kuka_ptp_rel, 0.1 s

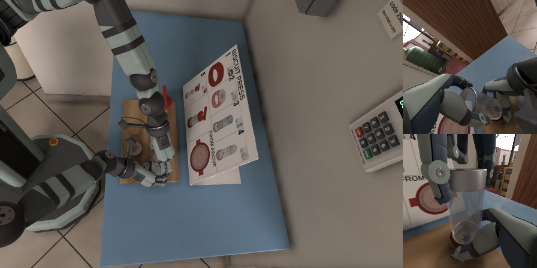R joints 77 9 66 83 13 52 0, 579 90 24, 33 67 -66, 89 -45 0, 55, tips 13 2 105, 20 68 105, 6 70 105, -8 36 47. L joints 128 8 17 95 -5 -5 -38, 571 83 129, -1 0 -100, -77 63 1, 63, tips 13 -1 104, 20 -77 105, 5 -76 105, -8 -34 53. Torso joints 772. Base. Camera 650 -200 917, 1 48 -88, 91 35 20

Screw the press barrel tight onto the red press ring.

R: PTP_REL {A1 -0.03, A2 -0.03, A3 -0.05, A4 -0.07, A5 -0.06, A6 -0.03, A7 -0.01}
R: GRIP(40.2)
L: PTP_REL {A1 0.44, A2 -2.69, A3 2.69, A4 1.14, A5 9.12, A6 3.22, A7 12.81}
L: GRIP(62.1)
